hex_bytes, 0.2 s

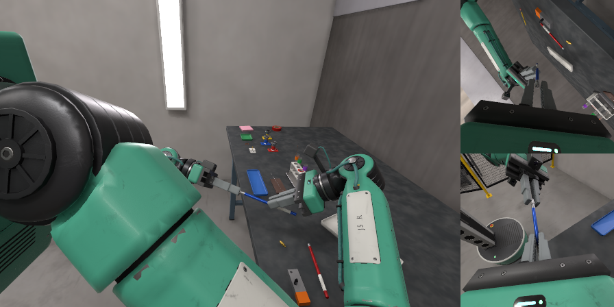R 129 361 447, -74 60 29, 34 -3 94, 7. L 31 353 482, 93 18 -33, 16 61 77, 14. Camera 517, 2 45 89, 100 -5 0

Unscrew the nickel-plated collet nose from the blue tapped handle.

800800800800800800FFE8008008007FE80583ECDA
